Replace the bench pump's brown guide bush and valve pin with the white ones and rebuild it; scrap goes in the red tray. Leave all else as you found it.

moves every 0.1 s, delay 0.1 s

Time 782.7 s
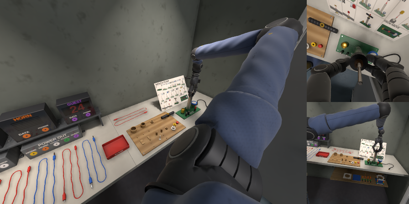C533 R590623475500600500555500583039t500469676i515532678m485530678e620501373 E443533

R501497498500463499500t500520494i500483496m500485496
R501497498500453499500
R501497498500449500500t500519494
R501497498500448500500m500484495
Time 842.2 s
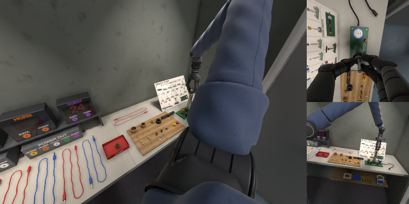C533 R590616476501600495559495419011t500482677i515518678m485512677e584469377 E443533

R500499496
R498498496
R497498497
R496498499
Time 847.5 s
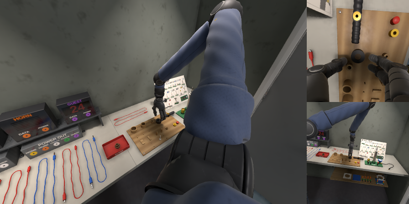C533 R514657432500600500559500420060t500458676i515540678m485540678e576486393 E443533

hold
R500509500e496510508
R500519500
R500521501
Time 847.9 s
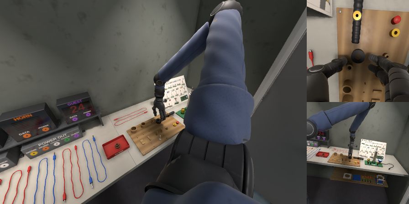C533 R514660433500600500559500420060t500458676i515540678m485540678e575490396 E443533

R500517501500500500500
R500509499
hold
hold
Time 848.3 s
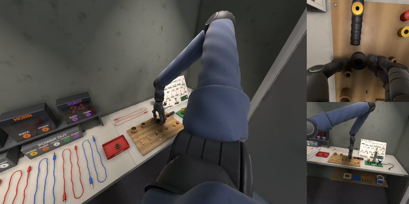C533 R514667433500600500559500420060t500458676i515540678m485540678e575494398 E443533

hold
hold
Rt500505500i500495500m500495500
hold
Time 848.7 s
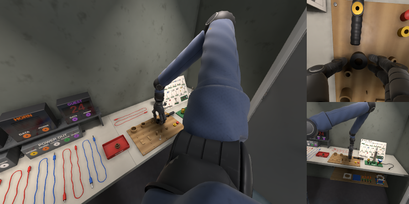C533 R514666433500600500559500420059t500459676i515540678m485540678e575494398 E443533

hold
Rt500505500i500495500m500495500
Rt500505500i500495500m500495500
Rt500505500i500495500m500495500
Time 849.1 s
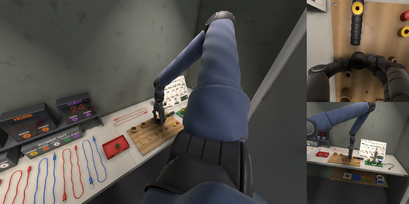C533 R514666433500600500559500420046t500465677i515534678m485534678e575494398 E443533

Rt500505500i500495500m500495500
Rt500499500i500501500m500495500
Rt500503499i500498499m500498499
Rt500511497i500492498m500493498
Rt500519494i500486496m500489496
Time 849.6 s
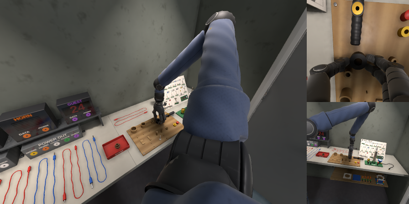C533 R514666433500600500559500420043t500466677i515532678m485530678e575494398 E443533

Rt500521493i500485496m500486496
R501494499i500485496m500486496
R501487499t500519494
R500480498i500484496
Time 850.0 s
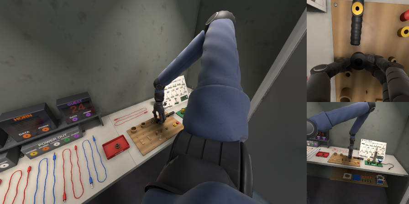C533 R514665433500600500559500420039t500469676i515531678m485530677e576492397 E443533

R500476498
R500476499
R500480499
R500487499
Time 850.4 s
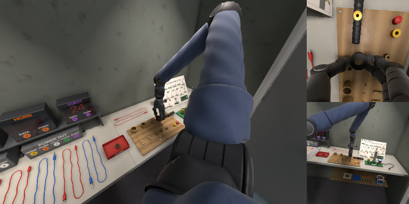C533 R514656433499600500559500420039t500469676i515531678m485530677e576485393 E443533

hold
R501498499
hold
hold
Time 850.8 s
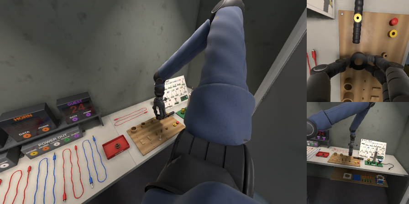C533 R514654433500600500559500420039t500469676i515531678m485530677e576484392 E443533

R508489502t500517495i500486497m500487497
R517479507500498499500t500516496m500488497
R524469511500490500500t500515496i500487497e501476483
R530464514500480500500m500489497
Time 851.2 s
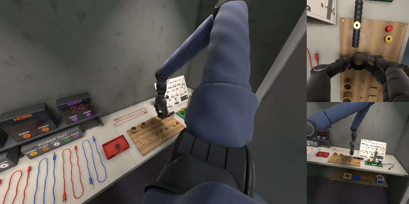C533 R520646436500600500565500424039t500469676i515531678m485530677e577477386 E443533

R533461517501469499500
R534461517501461499500t500515496i500488497
R534461517500457499500
R535461517500456499500t500514496e484473481
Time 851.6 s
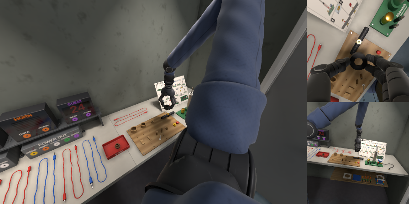C533 R535630445500600500595500469039t500468676i515531678m485530677e575462375 E443533

R535462517500457499500m500490498e482476483
R535462517500457500500e482480486
R536463517500457500500
R537464518500457499500
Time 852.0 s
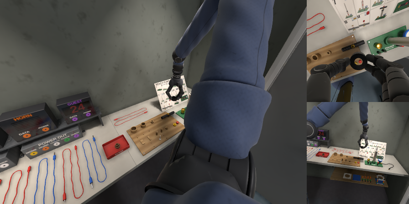C533 R550613453499600500594500534040t500468676i515531678m485530678e567450366 E443533

R537465518500457499500
R537466518500458499500
R539468519501465499500
R541472520501474500500
